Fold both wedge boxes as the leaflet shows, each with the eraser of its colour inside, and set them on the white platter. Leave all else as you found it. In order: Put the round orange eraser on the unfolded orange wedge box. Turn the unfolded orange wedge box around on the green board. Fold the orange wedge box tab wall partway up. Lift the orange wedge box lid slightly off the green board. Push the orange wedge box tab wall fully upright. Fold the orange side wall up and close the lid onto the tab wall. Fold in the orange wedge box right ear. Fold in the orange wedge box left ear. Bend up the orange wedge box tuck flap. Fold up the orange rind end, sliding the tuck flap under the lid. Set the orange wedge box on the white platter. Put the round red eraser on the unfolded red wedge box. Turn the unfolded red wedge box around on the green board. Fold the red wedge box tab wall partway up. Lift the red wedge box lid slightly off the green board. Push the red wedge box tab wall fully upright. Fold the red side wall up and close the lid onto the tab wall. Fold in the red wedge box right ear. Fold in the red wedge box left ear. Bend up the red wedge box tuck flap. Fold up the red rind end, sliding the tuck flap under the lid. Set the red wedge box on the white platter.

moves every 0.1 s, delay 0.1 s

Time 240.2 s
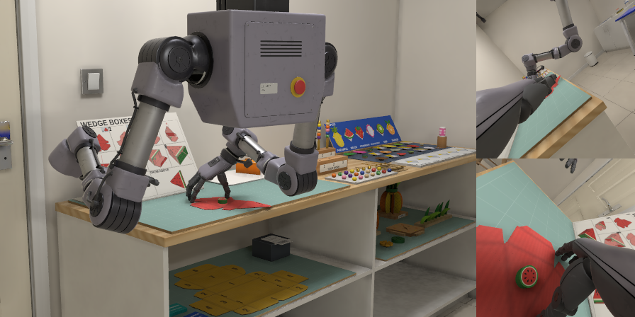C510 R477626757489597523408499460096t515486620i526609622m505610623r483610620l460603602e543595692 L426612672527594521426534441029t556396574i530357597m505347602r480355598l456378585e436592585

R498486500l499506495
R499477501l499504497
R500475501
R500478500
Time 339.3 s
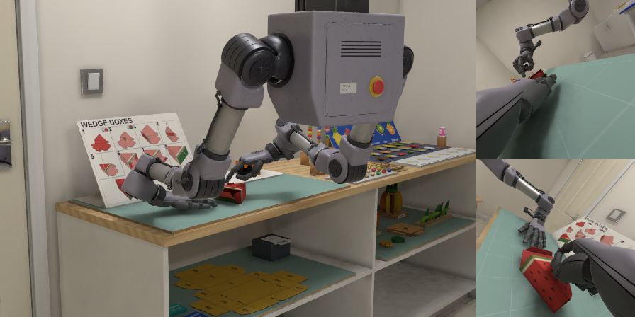C510 R505616763464593492409463479000t532578595i526607623m505541564r489537559l473536554e581590705 L465639723531593521423537448029t556396574i530357597m505346602r480355597l456378585e480587643

R496504502497497510500i500502499
R495505502496496513500
R493505503496495515500
R493506502496496516500
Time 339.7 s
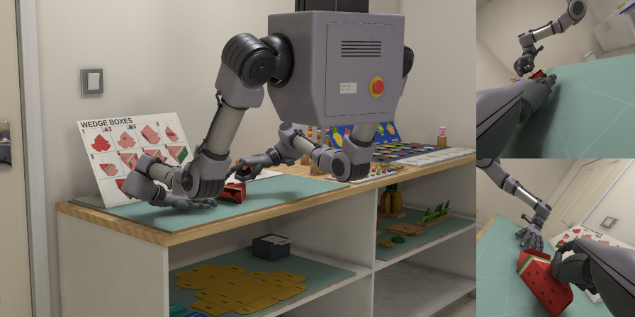C510 R502618763451586486417449477000t532578595i526610621m505541564r489537559l473536554e584589708 L465639723531593521423537448029t556396574i530357597m505346602r480355597l456378585e480587643

R495504502497497513500
R497504502497498510500
R498505501498498506500
R498507500499499503500 L501500501
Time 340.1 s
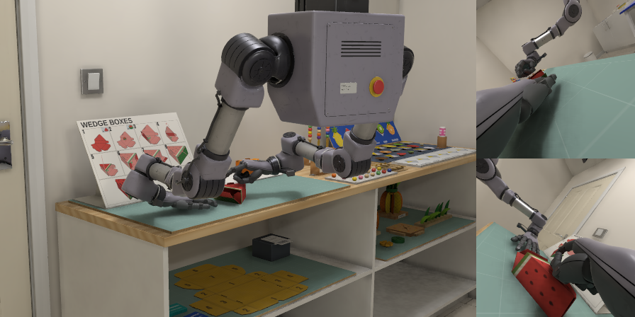C510 R500619764438576479428435476000t532578595i526610621m505541564r489537559l473536554e585587713 L465639723531593521423537448029t556396574i530357597m505346602r480355597l456378585e480587643

R499508500 L505499504
R500508500 L509498509
R501506500 L511498513
Rm500499500 L511498513
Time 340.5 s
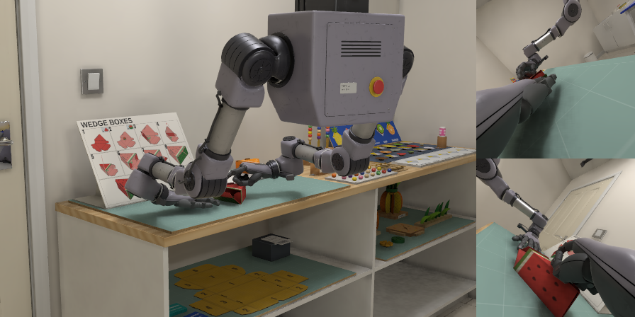C510 R499621764437574479430433476000t533580593i526610621m505541563r489537559l473536554e585586715 L467639725531593521423537448029t556396574i530357597m505346602r480355597l456378585e481587644

R501505499500500500500t500498502 L511498513
Rt500497503 L512497512
Rm500498501 L510494511
Rt500496503 L509491509
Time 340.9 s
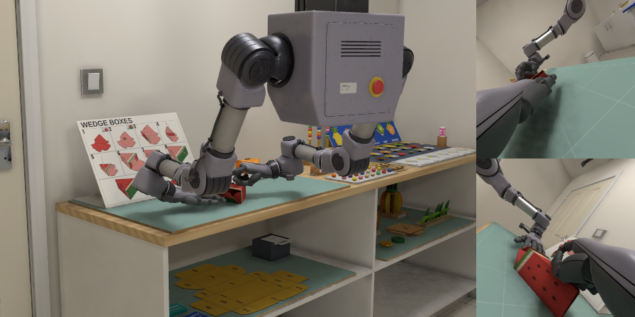C510 R499621764437575479430433476000t533580593i526610621m505541563r489537559l473536554e585586715 L472638731531593521423537448029t556396574i530357597m505347602r480355597l456378585e484586648

Rt500496504 L507489509m500499499
R501505499500500499500 L507490508
R501505499502500493500 L505493505
R502505499504500487500t500496505 L502498502
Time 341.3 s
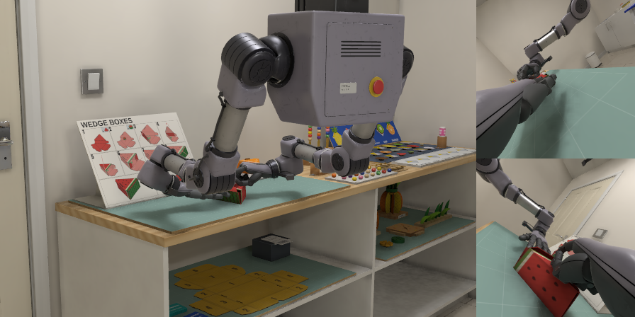C510 R499621764440577480427437475000t533579593i526610621m505540564r489537559l473536554e584586714 L475634734531593521423537448029t556396574i530357597m505348604r480355597l456378585e487586651

R502504499504500484500t500495505 L500502500
R502504499504500485500 L499505499m500498497
R501504498504500487500t501494506m500501499 L499507498m500498497
R501504497504500489500 L499508497m500498497
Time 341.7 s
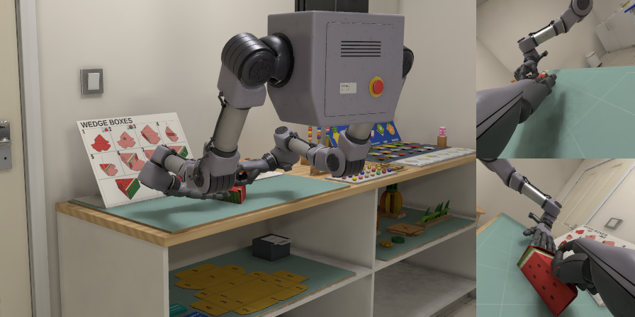C510 R500622765456589485416454471000t532579593i527612620m505539564r489537559l473536554e579586711 L475635734531593521423538448029t556396574i530357597m505346601r480355597l456378585e487586651

R500505495503500490500t501494507i500498501 L498507497m500500499
R499505494503500490500 L498507496
R498506493502500491500t501494506i500496502 L498506496m500501502
R498506493502501493500i499495502 L499505496
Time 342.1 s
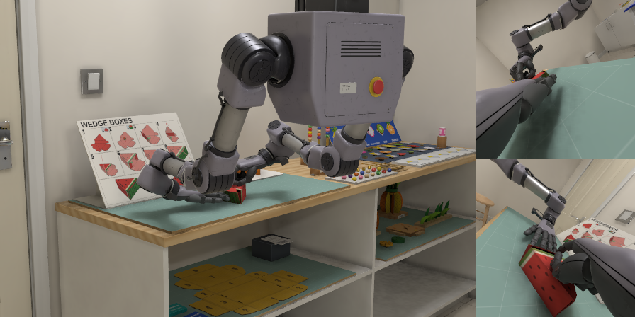C510 R500621764466594489412465469000t533578595i527614620m505540564r489537559l473536554e576586710 L474637734531593521423537448030t556396574i530357597m505346600r480355597l456378585e486586651

Ri499494503 L500502498m500501502
R502507497t500496504i499493503 L501500499m500501501
R505508501 L502497501
R507507504i499493502 L502496501
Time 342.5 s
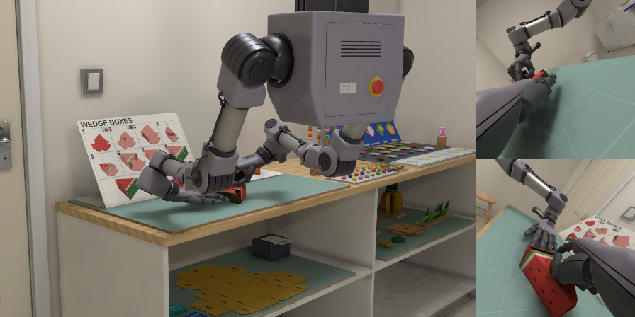C510 R500621763470595490410468469000t533577595i527613621m505540564r489537559l473536554e574586708 L474638733531593521423537448029t556396574i530357597m505347602r480355597l456378585e486586651

R509507506t500496504i499492502 L503496502
R509507507 L504496504
R508507506501500499500i499492503 L505496505
L505496505
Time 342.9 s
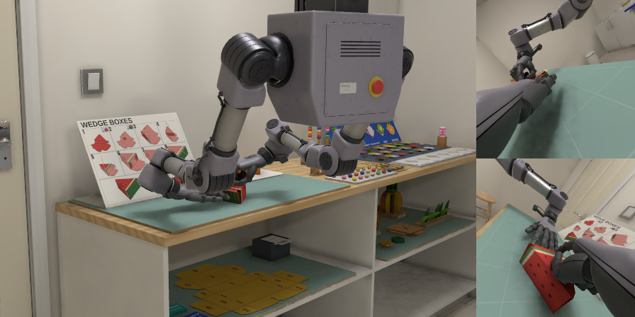C510 R501622765469595490410468470000t533579594i527612620m505540564r489537559l473536554e575586710 L474636734531593521423537448029t556396574i530357597m505347602r480355597l456378585e486585651

R504508500500500501500i499491503 L506497505
R502508499499500503500i499491503 L506497505
R502509498497500507500t500495506i499491503 L506498506
R501509498496500511500 L506499506m500497496
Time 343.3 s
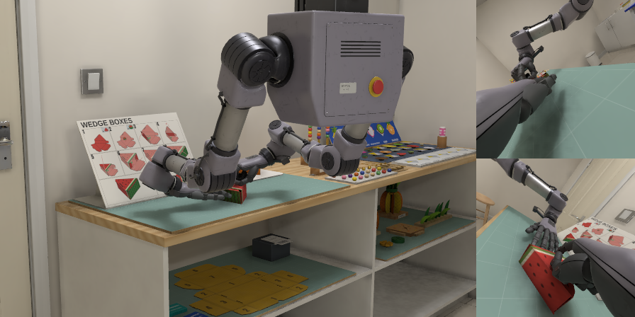C510 R501622766465593488412463470000t533578594i526610621m505540564r489537559l473536554e577586711 L476635736531593521423537448028t556396574i530357597m505349605r480355597l456378585e487585653

R500509497495500514500t500494506 L506500505
R499508497495501515500 L505500503m500495495
R499508497497501511500 L504500503m500496495
R500508497499501506500t500493507i501505499 L503500502m500494493
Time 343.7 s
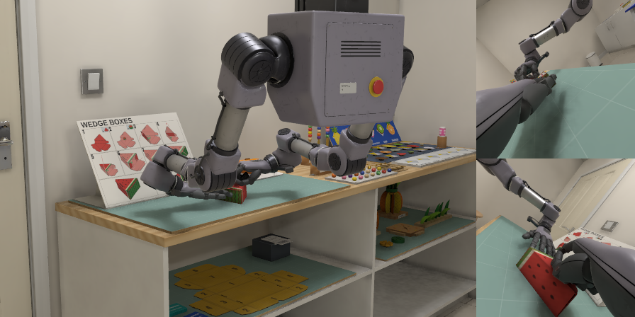C510 R500622765447583481422444473000t532579593i526603624m505540564r489537559l473536554e582586714 L476635737531592522423538449028t556396574i530357597m505350606r480355597l456378585e487585653

R500507498i501507498 L499499497m500495494
Rt500492508 L494499491m500493492
L489498486m500495494
R500506497t500491509 L487497482499500500500m500500501
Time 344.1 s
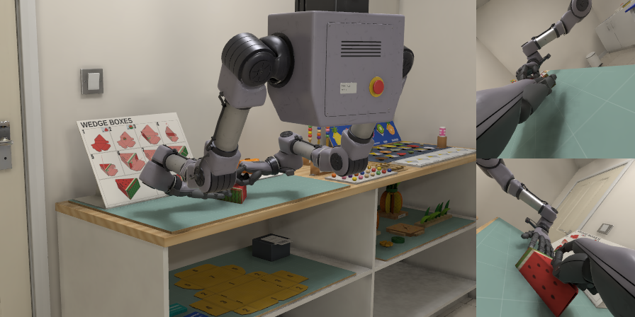C510 R500622765444581481424441474000t532580593i526609622m505540564r489537559l473536554e583586714 L475634735531593522423538448030t556396574i530357597m505344599r480355597l456378585e487585652

R500503497 L490492478m500503503
R500498497 L495487472499500500500m500503504
R500496498500500499500t500492508 L499482465499500501500
R500494498499501497500 L501477460
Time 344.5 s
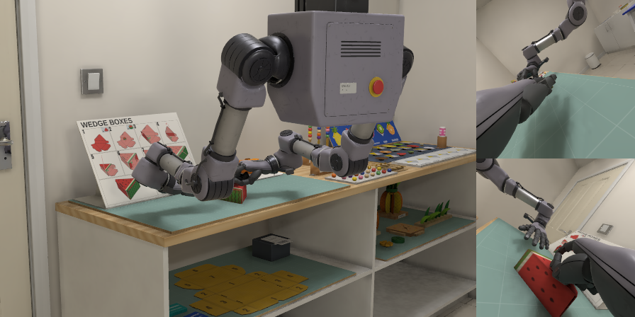C510 R500620765444581481423441474000t532575597i526610622m505540564r489537559l473536554e584586714 L472630725531593521423537448029t556396574i530357597m505346601r480355597l456378585e486589644

R498492499498502494500t501495504 L501475459499500501500
R495490500496503491500t501501499 L501473458
R492488501495503488500t500506494 L500474460499500500500
R492486501494504486500t500507493 L500477463
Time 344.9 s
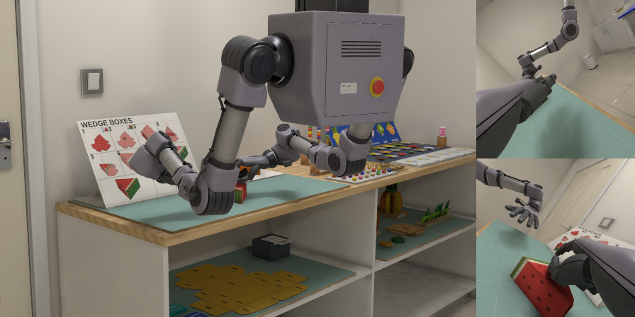C510 R499617765452585479417449479000t533571601i526610622m505540564r489537559l473536554e581586713 L472619708529594520423535447029t556396574i530357597m505346602r480355597l456378585e486594627

R491484501494505484500 L500482470499501500500
R491485501494505484500 L501487478
R492486502494504485500 L501493489
R493487502495504486500
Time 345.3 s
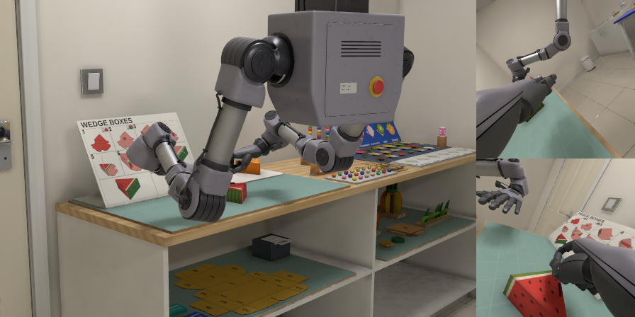C510 R496611765473593473405469489000t533577595i526610622m505540564r489537559l473536554e570582714 L473612696528594519422534448029t556396574i530357597m505346602r480355597l456378585e481594611

R494490501496503488500 L500500501
R496493500497502492500
R498497500498501496500
hold
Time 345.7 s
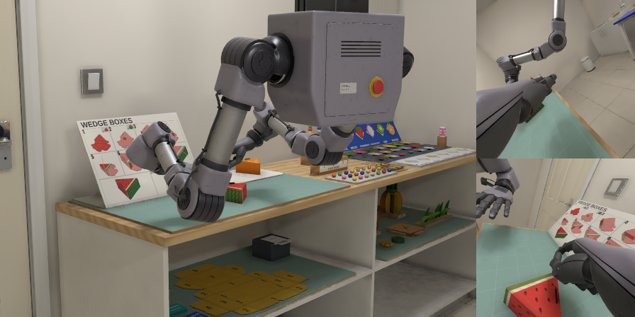C510 R494607765483594470402481494000t533577595i526610622m505540564r489537559l473536554e565579714 L473612696529594519422535448029t556396574i530357597m505346602r480355597l456378585e481594611

hold
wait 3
L499500501
hold
L499500501
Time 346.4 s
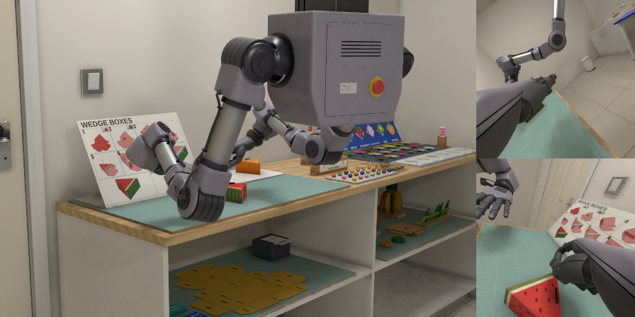C510 R495607765484594470402481494000t533577595i526610622m505540564r489537559l473536554e565578715 L473612696529594519422535448029t556396574i530357597m505346602r480355597l456378585e480594612

hold
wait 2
Rt500492510i500504498m500500506
Rt497464529i501512493m500509528r500500516l500498506
Rt489415528i502516489m500539548r499521545l500504531
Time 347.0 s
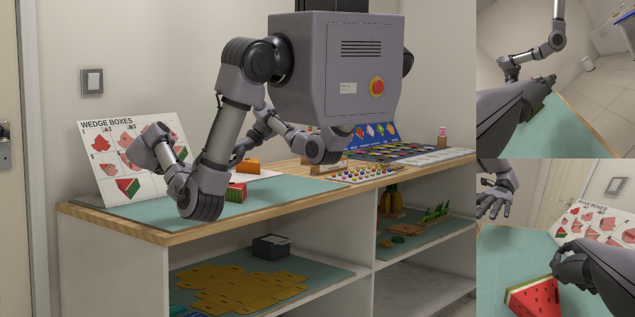C510 R495607765484594470402481494000t533574600i527612621m505540567r489537560l473536555e565578715 L472612697529594519422535448029t556396574i530357597m505346602r480355597l456378585e480594612

Rt484398503i502515488m500582538r495565552l493540550
Rt485424488i501512489m500582514r492592526l483585525
Rt491459481m500551496r493573500l482584496
Rm500519493
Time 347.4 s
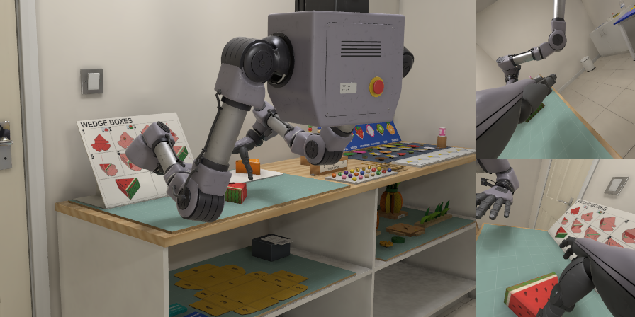C510 R495607765484594470402481494096t518474617i529630607m505621612r483610613l462595604e565578715 L473612696529594519422535448029t556396574i530357597m505346602r480355597l456378585e480594612

Rm500508496r499513492
Rt499497497l499504495
hold
Rt500500499i500499501m500499501r500499501l500498502
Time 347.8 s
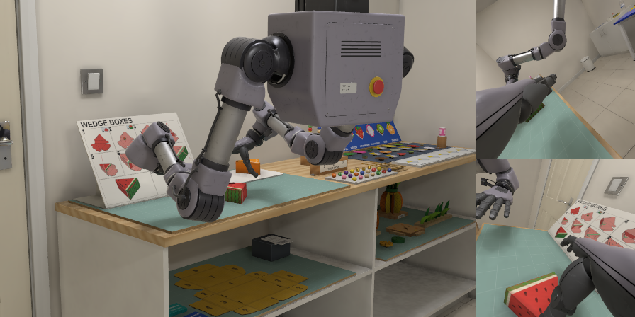C510 R495607765484594470402481494096t515463608i529632605m505633606r481633602l455624583e565578715 L473612696529594519422535448029t556396574i530357597m505346602r480355597l456378585e480594612

R500505500t500503502i499496505m500495505r501495505l501494507
R501511501t500507504i499492507m500491507r501492508l502492510
R502515501t500508508i499490509m500489509r501490509l502492509
R502515501t500511509i499489509m500489509r501489509l502491508
